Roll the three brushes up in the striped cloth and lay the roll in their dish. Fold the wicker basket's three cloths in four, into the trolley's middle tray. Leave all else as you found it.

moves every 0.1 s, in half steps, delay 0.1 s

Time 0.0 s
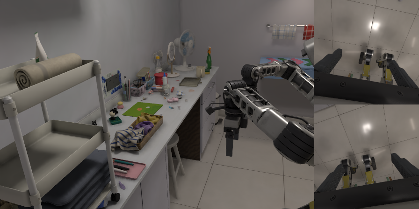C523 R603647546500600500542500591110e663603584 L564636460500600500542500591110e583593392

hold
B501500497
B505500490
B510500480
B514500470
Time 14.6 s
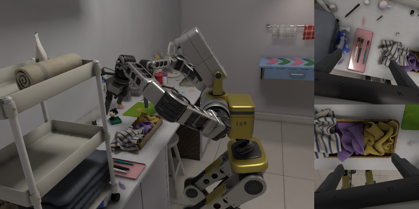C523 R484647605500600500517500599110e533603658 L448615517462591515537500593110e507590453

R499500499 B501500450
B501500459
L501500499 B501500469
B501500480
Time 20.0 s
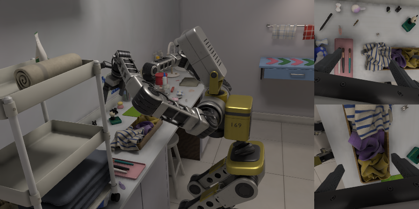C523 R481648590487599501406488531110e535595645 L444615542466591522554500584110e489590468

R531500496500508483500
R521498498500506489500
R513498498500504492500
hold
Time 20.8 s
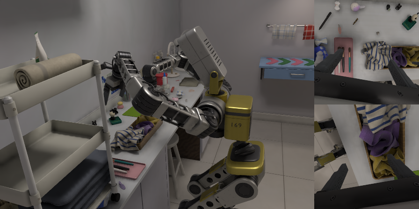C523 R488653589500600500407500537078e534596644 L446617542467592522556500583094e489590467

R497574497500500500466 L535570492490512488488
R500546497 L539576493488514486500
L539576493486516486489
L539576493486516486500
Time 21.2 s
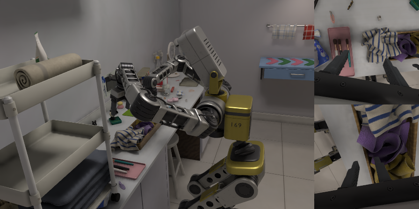C523 R488666588500600500407500537036e531601645 L453633541478596516564502577071e487595465

L538576492488516486489e491518497
L538576492488516486500e492516500
L539574493488514486489e487518505
L538574495488514486500e486520506
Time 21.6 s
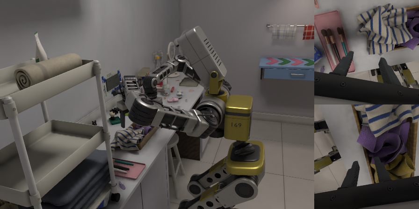C523 R488666588500600500407500537036e531602645 L462650540490599509573502568049e485599465

L537572493487514488495e485520510
L530558495490512490500e488516510
L521542495493510493500e492510509
L511522497
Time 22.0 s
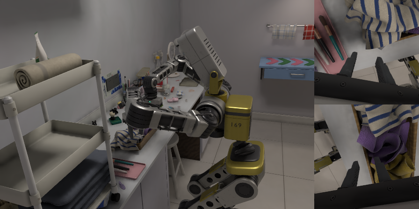C523 R488666588500600500407500537036e531601645 L469664538498600501579501561044e482603467

hold
hold
L500498500500500497500
hold
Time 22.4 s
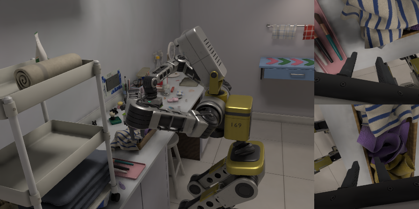C523 R488666588500600500407500537036e531602645 L470666538500600500580500559044e481604467

L500500500500500500500
R500502500500500500496 L500502500499500501497
R500512497 L499510501
R498526496500500500494 L499520501500500500500
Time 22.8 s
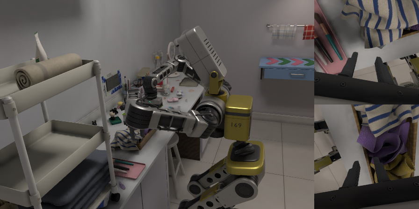C523 R488666588500600500407500537032e531602645 L470666538500600500580500559041e481604467

R498540496 L497532500
R500550494 L497542500500500500494
R498556496e487518496 L497546503
R499554499 L497546503501500501497
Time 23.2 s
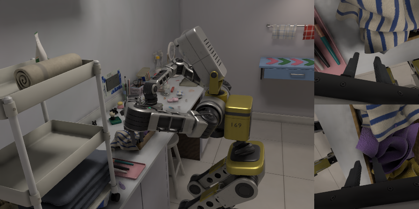C523 R487675587500600500407500537026e529605645 L470674538500600500580500559035e480607468

R500542500 L497544503
R500530500 L496542502
R500516500 L497534503
L499526501
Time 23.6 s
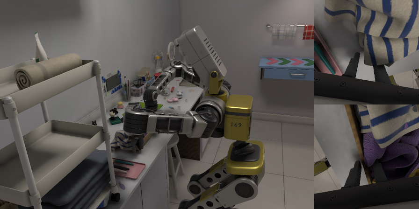C523 R487684587500600500407500537026e527609644 L469683539500600500580500559032e478611469

hold
L500504500500500500497
L500500500500500500497
hold
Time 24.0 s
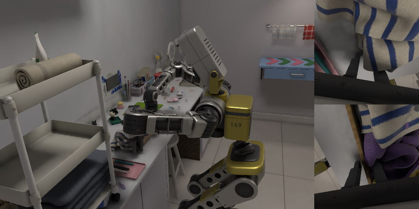C523 R487684587500600500407500537027e526609644 L469686539500600500581500559029e477612470

hold
hold
hold
L499504501
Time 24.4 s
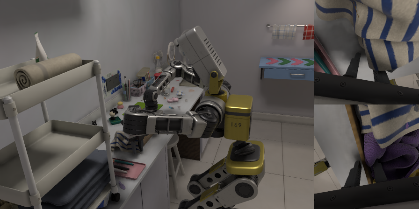C523 R487684587500600500407500537026e527609644 L469686539500600500581500559029e477612470

L499508501
R500502500 L500510500
L500510500
L500508500
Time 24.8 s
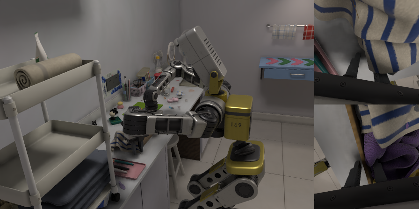C523 R487684587500600500407500537026e527609644 L469687539500600500580500559029e477613470

L500508500
L500510500499498499500e499496507
R500500500 L500500500500500500500e500500500
L500500500500500500500
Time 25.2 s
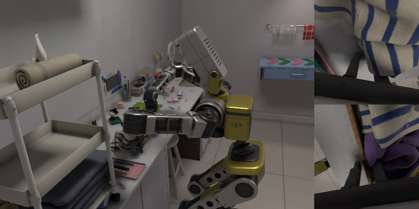C523 R487684587500600500407500537027e526610644 L469688539500600500580500560029e477613471

hold
hold
hold
hold
R500502500500500500473 L500500500500500500471
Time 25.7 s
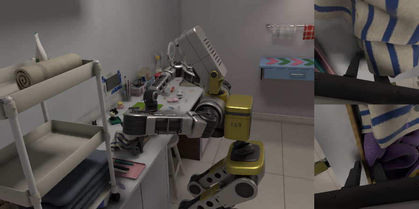C523 R487684587500600500407500537026e527609644 L469688539500600500580500560029e477613470

L500498500
hold
hold
R500500500
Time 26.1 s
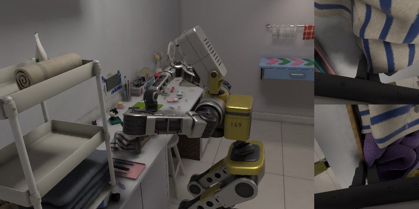C523 R487684587499600500407499537006e527609644 L469688539500600500580500560002e477613470

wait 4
R500496500
R500492500
R500486500
R500482500
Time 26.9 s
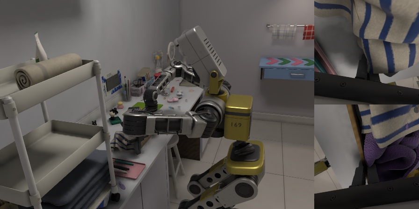C523 R487683587500600500407500537006e527609645 L469688539500600500580500560002e477613470

R500482500
R500480500
R500480500
R500478500
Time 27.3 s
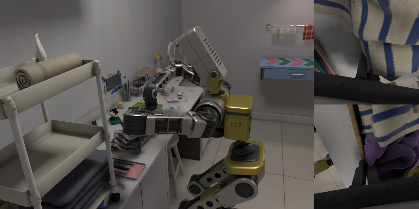C523 R487680587501600500407501537006e527608645 L469688539500600500580500560002e477613470

R497482500
R497488500500500503500
R500494500
hold
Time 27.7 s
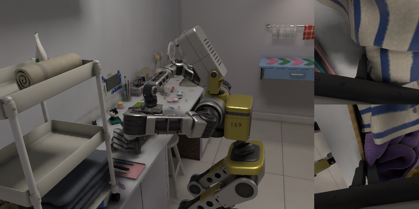C523 R487676587500600500407500537006e528606645 L469688539500600500580500560002e477613470

hold
hold
hold
R503498508
R508496521
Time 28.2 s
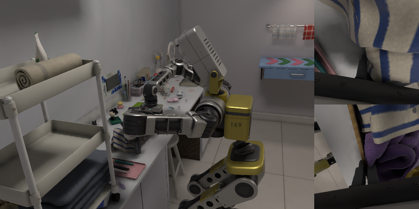C523 R487676587500600500407500537006e528606645 L469688539500600500580500560002e477613470

R513496532
R517496541
R517496543e533496532
R518494545e535494530
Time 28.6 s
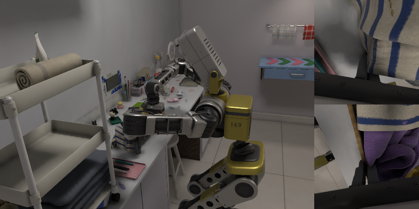C523 R490675595500600500407500537006e533607650 L469688539500600500580500560002e477613470

R518494545e536500532
R518496545e536502529
R517496543e536500526
R517494543
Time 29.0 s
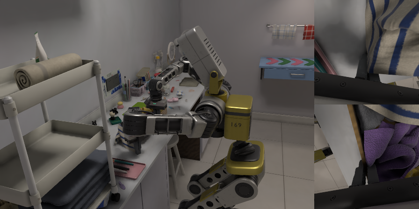C523 R494675605500600500407500537006e541606657 L469688539500600500580500560002e477613470

R517496543
R518498545
R517496543
R515496545
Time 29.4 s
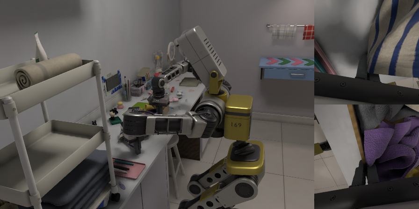C523 R498674615500600500407500537006e549608663 L469688539500600500580500560002e477613470

R515498545
R515498545
R515498545e536506515
R514498546e537504513
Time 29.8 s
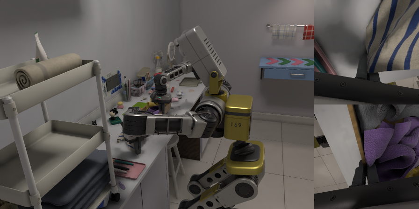C523 R502674625500600500407500537006e557610668 L469688539500600500580500560002e477613470

R514498546e537508513
R514498546e537510513
R515498545
R514498544
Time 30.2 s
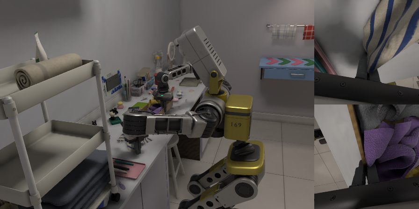C523 R505674635500600500407500537006e566612671 L469688539500600500580500560002e477613470

R515500545
R514500544
R511498535
R506498525
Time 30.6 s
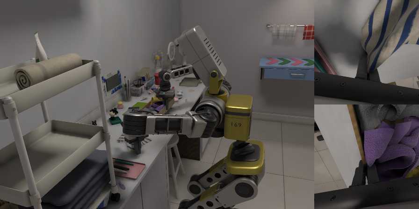C523 R508674644500600500407500537006e573615674 L469688539500600500580500560002e477613470

R503498514
hold
hold
hold
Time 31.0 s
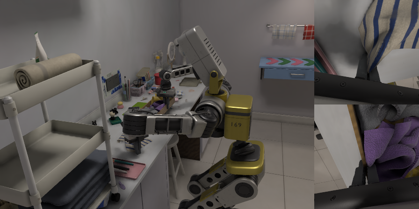C523 R509674647500600500407500537006e576616674 L469688539500600500580500560002e477613470

hold
R497498509
R495498517
R492498528
R491496536
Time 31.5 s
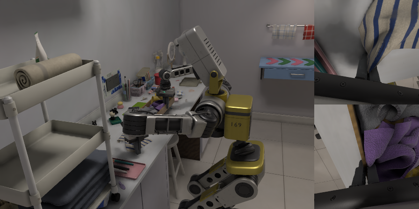C523 R508674650500600500407500537006e576616674 L469688539500600500580500560002e477613470

R490498540
R490498540
R488498538
R485498536e491494497
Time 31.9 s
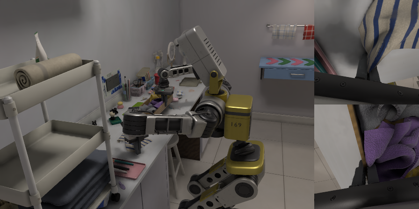C523 R506674658500600500407500537006e576617674 L469688539500600500580500560002e477613470

R480500533e484492496
R474500530
R471500528
R467500523
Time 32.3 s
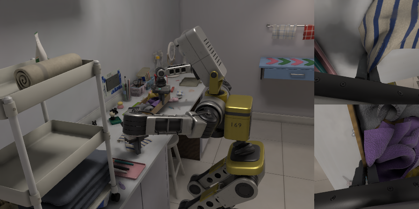C523 R501674666500600500407500537006e573616674 L469688539500600500580500560002e477613470

R464502521
R464502521
R465506519
R468510516
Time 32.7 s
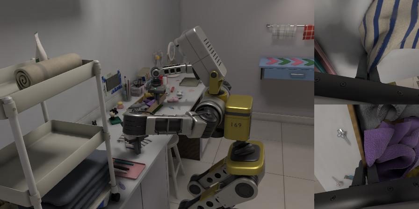C523 R493675670500600500407500537006e566616672 L469688539500600500580500560002e477613470

R478520512
R487528507
R494528503e493502499
R499520501
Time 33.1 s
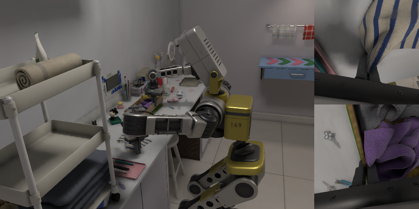C523 R489681673500600500407500537006e561618671 L469688539500600500580500560002e477613470

R500508500
hold
R500502500
hold
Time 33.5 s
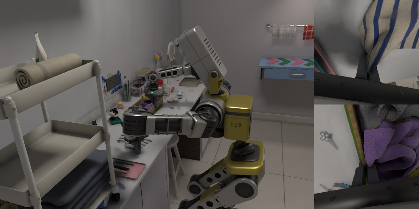C523 R489682673499600500407499537006e560618671 L469688539500600500580500560002e477613470

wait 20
R500500500501500499500
R500502500
R501506501501500499520
hold
hold
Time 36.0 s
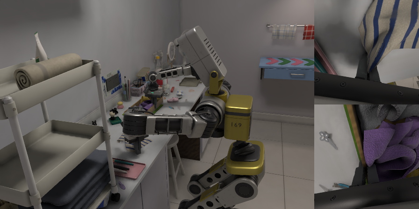C523 R488683673499600500407499537011e560618671 L469688539500600500580500560002e477613470

hold
hold
hold
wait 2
R497480500
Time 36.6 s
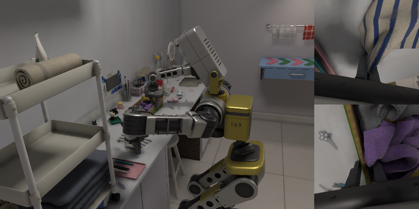C523 R489683673500600500407500537026e560618671 L469688539500600500580500560002e477613470

R497454500
R499428499
R498414493
R499420469499504499500
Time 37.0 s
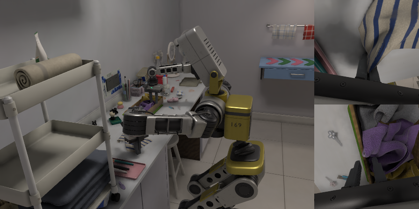C523 R488672673500600500407500537026e560615670 L469688539500600500580500560002e477613470

R499440441499506499503e496470490
R498470421500508500500e493474490
R498492410500510500500e490482490
R498502401500510500500e483486489
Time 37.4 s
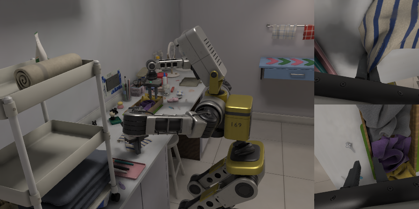C523 R488661659500600500409500542029e560609669 L469688539500600500580500560002e477613470

R498502401500510500500e477486486
R498502401497510500500e471488484
R498504404497510500503e468486481
R498504404500508500500e463484475
